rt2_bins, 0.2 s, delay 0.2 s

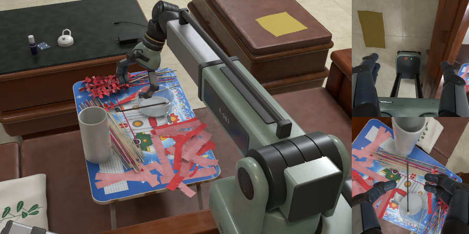R 218 -774 389, 45 7 -89, 54 -82 21, 53, tips 0 -36 133, 12 35 134, -12 35 134. L 569 -11 614, 0 0 -100, 0 -100 0, 126, tips 0 75 145, 12 -74 147, -12 -74 147. Camera 377 292 1209, -20 -73 -65, -96 27 0

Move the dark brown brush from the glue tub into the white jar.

0 128 128 129 128 128 128 147 128 128 128 128 128 128 128 128 128 128 128 128 128 128 128 0 128 128 128 128 128 128 128 128 128
